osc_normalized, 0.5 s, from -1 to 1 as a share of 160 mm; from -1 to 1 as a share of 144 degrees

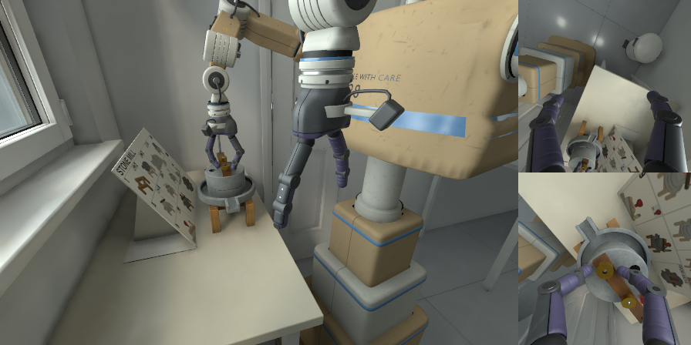R 385 -239 201, -1 0 -100, 69 -72 -1, 37, tips 0 -27 146, 0 27 147. L 369 160 297, 0 0 -100, 95 30 0, 126, tips 0 73 146, 0 -72 147. Base. Camera 560 390 469, -37 -83 -42, -91 42 -3

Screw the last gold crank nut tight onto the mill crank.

[0.001, 0.001, 0.006, -0.001, 0.001, 0.004, 0.55, 0.000, 0.028, 0.001, 0.000, -0.029, 0.000, 0.000, 0.000, 0.000, 0.000, 0.000, 0.000, -1.00, 0.000, 0.000, 0.000, 0.000, 0.000, 0.000, 0.000, 0.000, 0.000]
